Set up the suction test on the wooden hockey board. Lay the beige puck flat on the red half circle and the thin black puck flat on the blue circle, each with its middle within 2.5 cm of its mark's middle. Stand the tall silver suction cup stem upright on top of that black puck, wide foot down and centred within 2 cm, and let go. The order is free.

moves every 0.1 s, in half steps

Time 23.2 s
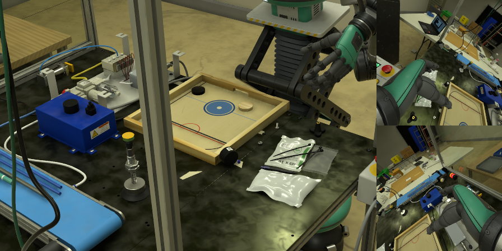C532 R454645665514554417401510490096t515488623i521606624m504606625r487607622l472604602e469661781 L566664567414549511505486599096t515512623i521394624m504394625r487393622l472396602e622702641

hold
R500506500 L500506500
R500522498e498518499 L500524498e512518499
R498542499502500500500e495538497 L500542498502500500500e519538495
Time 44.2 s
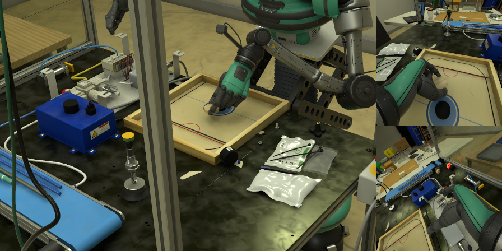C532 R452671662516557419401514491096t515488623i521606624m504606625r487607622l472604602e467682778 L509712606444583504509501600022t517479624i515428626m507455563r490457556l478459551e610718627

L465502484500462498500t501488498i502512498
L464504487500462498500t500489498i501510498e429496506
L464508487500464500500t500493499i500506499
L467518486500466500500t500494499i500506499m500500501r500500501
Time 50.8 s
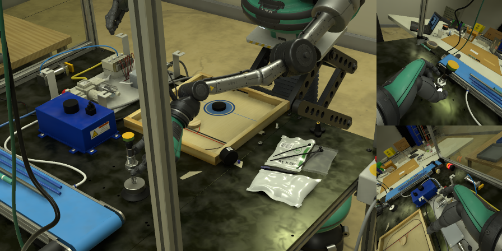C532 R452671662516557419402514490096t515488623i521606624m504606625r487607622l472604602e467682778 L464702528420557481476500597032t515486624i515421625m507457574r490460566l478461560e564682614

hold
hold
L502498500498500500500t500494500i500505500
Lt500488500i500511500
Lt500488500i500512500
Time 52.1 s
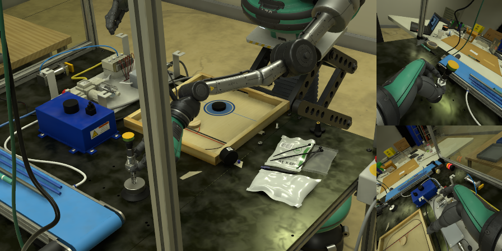C532 R452671662516557419401514490096t515488623i521606624m504606625r487607622l472604602e467682778 L464702528420557480476500597012t515472624i515435625m507456569r490460561l479460555e564682614

Lm500500497r500500497l500500498
L500496502
L500480502m500500497r500499497l500499498
L500462502
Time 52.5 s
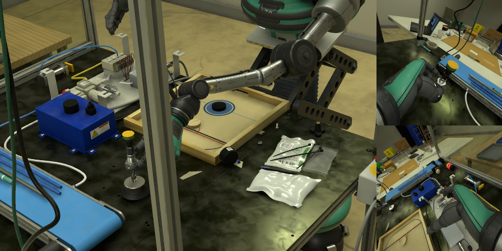C532 R452671662516557419402514490096t515488623i521606624m504606625r487607622l472604602e467682778 L464700528420557480476500597011t515472624i515434625m507456566r490459558l479459553e564682614

L507442511500504502500t502480494i503521493m500500497l500499498
L517436525500510500500m500499498r499499499
L531446548500518500500e557540481
L545462573500526500500e579556480
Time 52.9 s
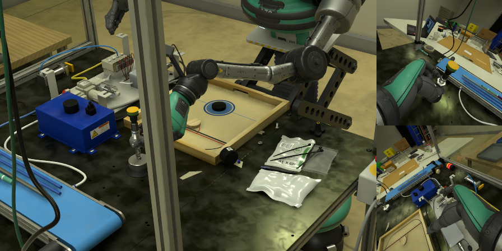C532 R452671662516557419402514490096t515488623i521606624m504606625r487607622l472604602e467682778 L469689536419557487485500599012t514472624i515435625m507456563r490458557l478459551e570686611

L552484590500530500500t504479494r500499499e590562487
L553494596500532500500e588556496
L554500598500534500500e585548501
L556500597500534500500e583540502
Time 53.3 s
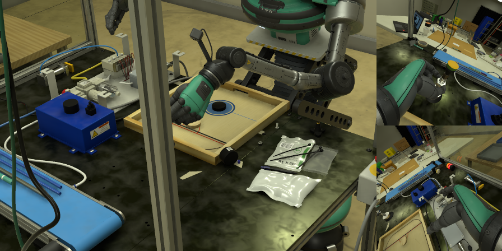C532 R452671662516557419402514490096t515488623i521606624m504606625r487607622l472604602e467682778 L480687557418557505507501600012t515472624i515434625m507455563r490458556l478459551e589698610

L555500595502532500500e579530503
L555500595502532500500
L553498596500534500500
L553500596500534500500
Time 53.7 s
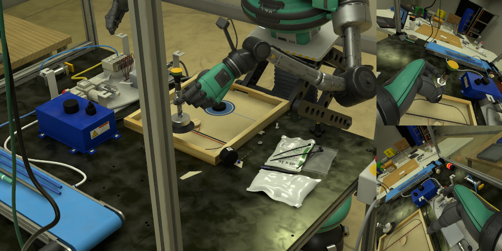C532 R452671662516557419402514490096t515488623i521606624m504606625r487607622l472604602e467682778 L490687575421557521527501596012t515472624i515434625m507455563r490458556l478459551e605704611

L555500595500534500500
L555500593502532500500
L553500594502532500500e568496509
L553500594500532500500
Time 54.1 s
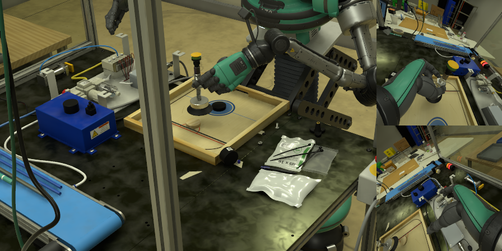C532 R452671662516557419402514490096t515488623i521606624m504606625r487607622l472604602e467682778 L503687599429557541550501586012t515472624i515434625m507455563r490458556l478459551e620705614

L550502590500532500500
L546508583502528500500
L538520569502524500500
L530530554500518500500
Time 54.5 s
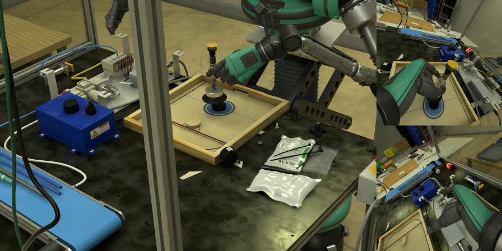C532 R452671662516557419402514490096t515488623i521606624m504606625r487607622l472604602e467682778 L512691616438557553565501576012t515472624i515434625m507455563r490458556l478459551e632704617

L519536534500512500500
L511538520500508500500
L504532507
L500522502
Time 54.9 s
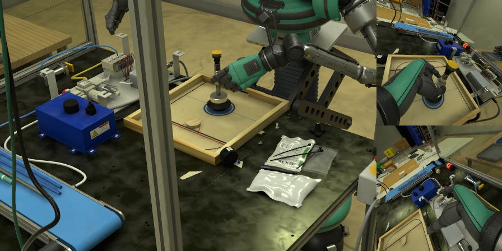C532 R452671662516557419402514490096t515488623i521606624m504606625r487607622l472604602e467682778 L515698619440558556569501573012t515472624i515434625m507455563r490458556l478459551e638705621

L500510500
hold
hold
hold
L500504500
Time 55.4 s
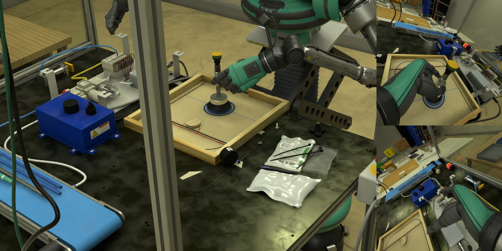C532 R452671662516557419401514490096t515488623i521606624m504606625r487607622l472604602e467682778 L515699619440558556569501573012t516472624i515434625m507455563r490458556l478459551e638705622

L500506500
L500506500t501479493r500499500
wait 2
Lt500490497i502511497
Lt500501500i500501500r500501500
Li500499500
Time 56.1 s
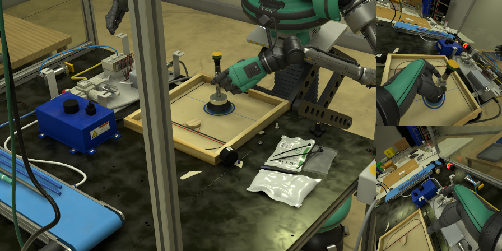C532 R452671662516557419401514490096t515488623i521606624m504606625r487607622l472604602e467682778 L515699619440557556569501573013t516473624i515434625m507455563r490457556l478459551e638706622

L502502500t500501500i500498500
L511488493t500501500i500498500
L520472482t500502500i500498500
L533454467t499509500i500492500m500501504r500500503l500500502
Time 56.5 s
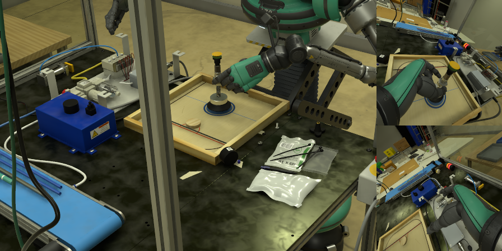C532 R452671662516557419402514490096t515488623i521606624m504606625r487607622l472604602e467682778 L517697617440558556569500573017t517475624i515431625m507455563r490458556l478459551e640704621

L543442458t499514500i500486500m500500506r500501504l500501503
L547440457t499514500i500487500m499500506r500503504l500502506
L543444460m499500506r500501505
L537454466i500497500m500501505r500500504l500500503
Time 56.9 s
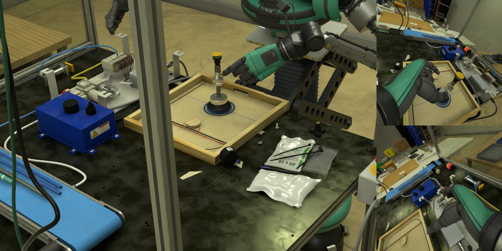C532 R452671662516557419401514490096t515488623i521606624m504606625r487607622l472604602e467682778 L526685609440558556569501573038t515490624i515417625m506456570r490460561l478461557e646696619

L528464472r500499503l501500502
L516480483m500500502r500500502
Lr500500502
Ll500500501
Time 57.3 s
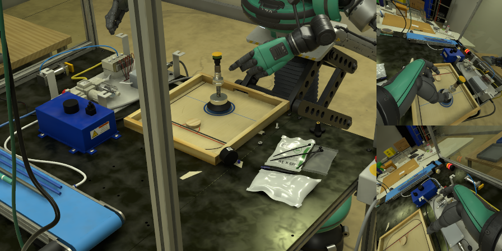C532 R452671662516557419402514490096t515488623i521606624m504606625r487607622l472604602e467682778 L530680605440558556569500573040t515491624i515416625m506457574r490460565l479461559e647694618

hold
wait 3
L500502500
hold
hold
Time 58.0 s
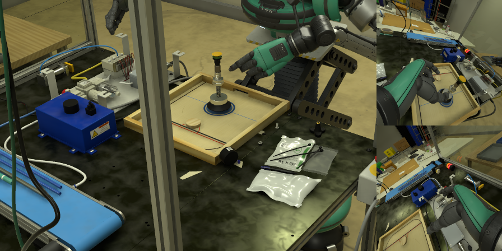C532 R452671662516557419401514490096t515488623i521606624m504606625r487607622l472604602e467682778 L530680605440558556569501573040t515491624i515416625m506456574r490460566l478461559e647694618

hold
hold
hold
hold
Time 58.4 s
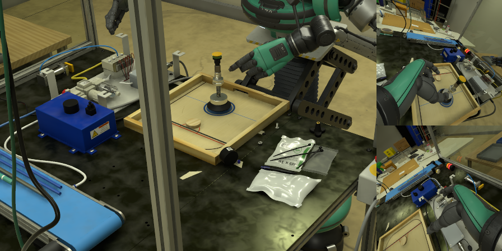C532 R452671662516557419401514490096t515488623i521606624m504606625r487607622l472604602e467682778 L530680605440558556569501573040t515491624i515416625m506456574r490460566l478461559e647694618

hold
hold
hold
hold
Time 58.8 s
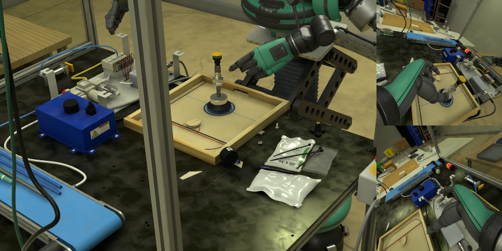C532 R452671662516557419401514490096t515488623i521606624m504606625r487607622l472604602e467682778 L530680605440558556569501573040t515491624i515416625m506456574r490460566l478461559e647694618

done
